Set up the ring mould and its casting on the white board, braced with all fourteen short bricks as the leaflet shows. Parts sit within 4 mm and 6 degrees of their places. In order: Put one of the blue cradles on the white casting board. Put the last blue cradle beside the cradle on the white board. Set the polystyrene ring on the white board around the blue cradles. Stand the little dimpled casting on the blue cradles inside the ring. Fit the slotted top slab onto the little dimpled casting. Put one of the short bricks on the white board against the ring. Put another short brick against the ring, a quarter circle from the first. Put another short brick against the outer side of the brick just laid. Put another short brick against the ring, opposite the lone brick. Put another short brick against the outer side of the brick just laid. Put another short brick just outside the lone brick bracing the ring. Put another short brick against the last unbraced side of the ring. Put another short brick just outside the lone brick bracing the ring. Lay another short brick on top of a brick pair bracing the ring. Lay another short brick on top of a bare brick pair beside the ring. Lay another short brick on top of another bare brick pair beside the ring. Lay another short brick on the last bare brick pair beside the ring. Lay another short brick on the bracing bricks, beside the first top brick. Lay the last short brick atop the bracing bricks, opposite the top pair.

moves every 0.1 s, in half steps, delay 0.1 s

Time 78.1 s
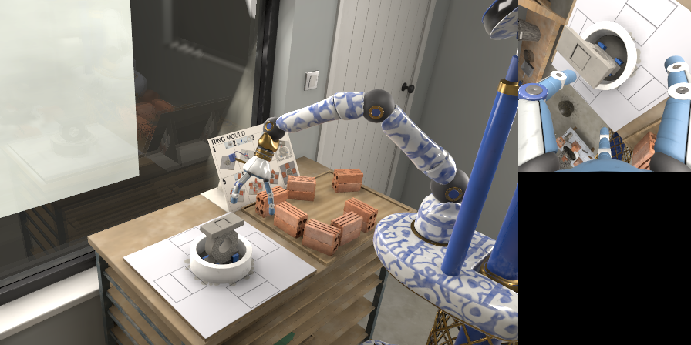C528 R503694568469587463554548569142t500446647i581547641m419546641e593606567

R590512594503476495500
R588512594503476495500
R588512592503476495500
R588510594504476497500
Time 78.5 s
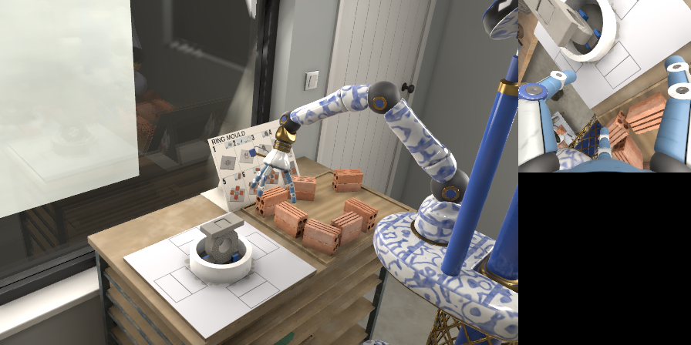C528 R520696585476588460544547577142t500446647i581547641m419546641e598603576

R590510594504476497500
R590510594503476495500
R588512594503476495500
R588512594504478497500
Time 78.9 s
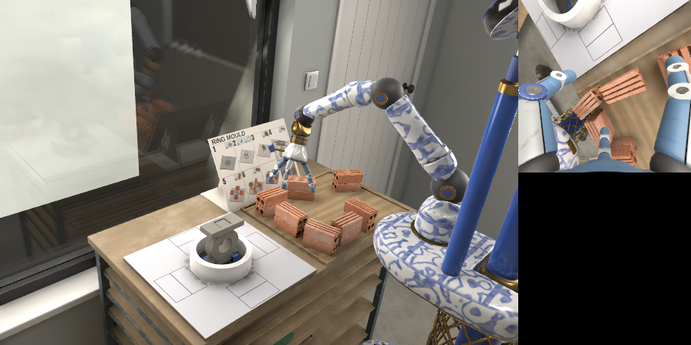C528 R541698608485590459529544585142t500446647i581547641m419546641e603603586

R588510594504478497500
R588510592504476497500
R588510592504476497500
R588512592504478499500
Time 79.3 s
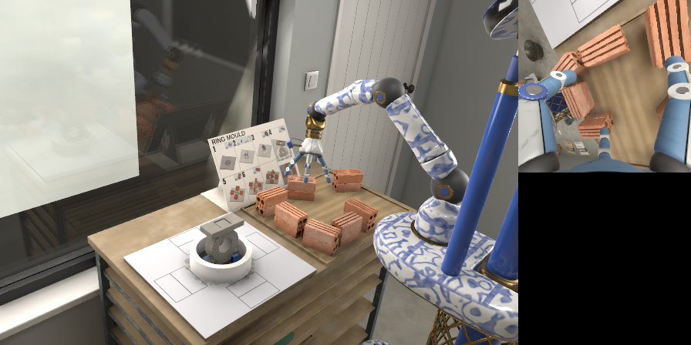C528 R557700625492591460517541589142t500446647i581547641m419546641e608606596

R588510592504478499500
R586510593504478499500
R586510593504478499500
R588510592504478499500
